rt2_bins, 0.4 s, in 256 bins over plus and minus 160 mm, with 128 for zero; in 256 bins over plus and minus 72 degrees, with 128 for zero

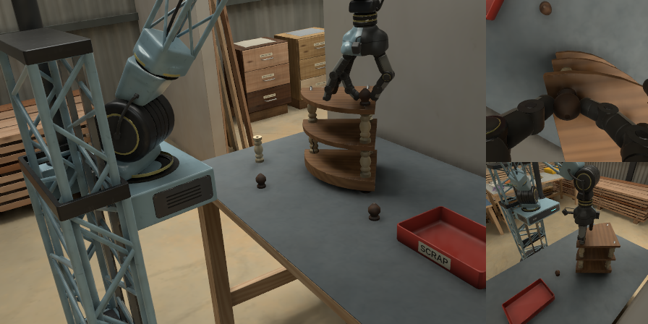R 670 -90 295, 0 0 -100, -46 89 0, 25, tips 0 -25 175, 30 95 176, 0 23 178, -30 99 175. Base. Camera -301 -1013 684, 48 78 -39, 82 -56 -10

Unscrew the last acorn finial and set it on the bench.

0 127 128 128 128 128 202 237 128 128 128 128 128 128 128 128 128 128 128 128 128 128 128
